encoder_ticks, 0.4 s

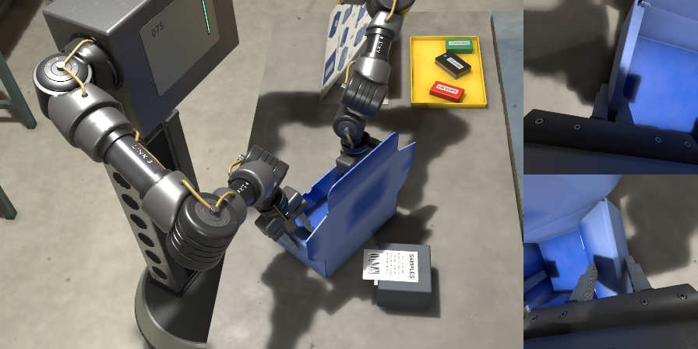R joints 75 17 -114 116 -58 -46 15, 428 -72 67, 34 20 -92, -20 -94 -28, 46. L joints 75 23 -115 102 -56 -30 -27, 471 156 27, 20 -5 -98, -21 -98 0, 9. Torso joints 834. Base. Camera 933 -772 1259, -43 51 -75, 83 55 -11
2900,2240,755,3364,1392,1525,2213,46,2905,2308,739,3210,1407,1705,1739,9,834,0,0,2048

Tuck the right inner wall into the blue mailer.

2940,2055,693,3238,1202,1657,2387,46,2905,2310,739,3211,1411,1705,1731,0,834,0,0,2048
